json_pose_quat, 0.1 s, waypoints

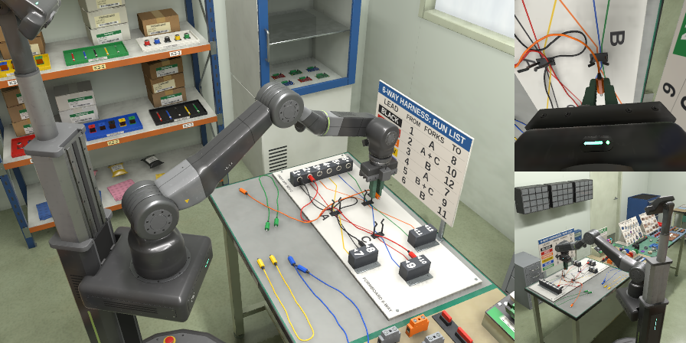R 636 435 82, 0 0 -100, 82 57 0, 13. Base. Camera 559 -887 1054, -19 80 -56, 98 21 -4
{"arm": {"position": [0.636, 0.435, 0.082], "rotation": [0.001, -0.463, -0.886, 0.002], "gripper": 0.013}, "base": [0.000, 0.000, 0.000]}

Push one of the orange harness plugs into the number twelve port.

{"arm": {"position": [0.639, 0.431, 0.044], "rotation": [0.001, -0.462, -0.887, 0.000], "gripper": 0.000}, "base": [0.000, 0.000, 0.001]}
